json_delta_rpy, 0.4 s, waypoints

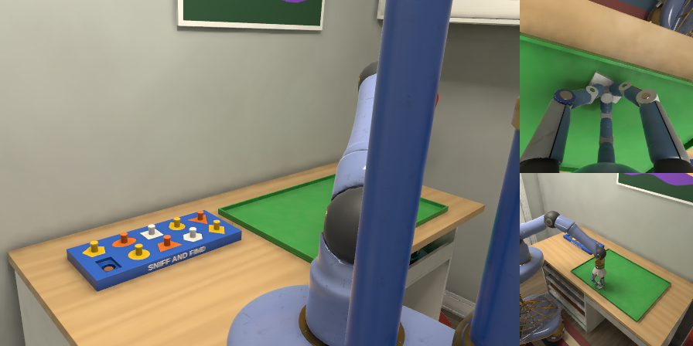R 340 -498 32, 0 0 -100, 26 97 0, 10, tips 0 -12 146, 11 7 146, -12 7 146. Base. Camera -253 523 553, 68 -66 -32, -68 -73 5

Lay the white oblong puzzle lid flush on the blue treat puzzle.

{"arm": {"position": {"x": 1.8, "y": 3.2, "z": 24.0}, "rotation": {"roll": -0.4, "pitch": 0.1, "yaw": -0.5}, "grip": 0.00, "thumb": {"thumb_x": 0.0, "thumb_y": 7.9, "thumb_z": -4.0}, "index": {"index_x": -10.1, "index_y": -5.5, "index_z": -5.7}, "middle": {"middle_x": 10.2, "middle_y": -5.4, "middle_z": -5.7}}, "base": {"forward": 0.0, "left": 0.1, "turn_left": 0.0}}
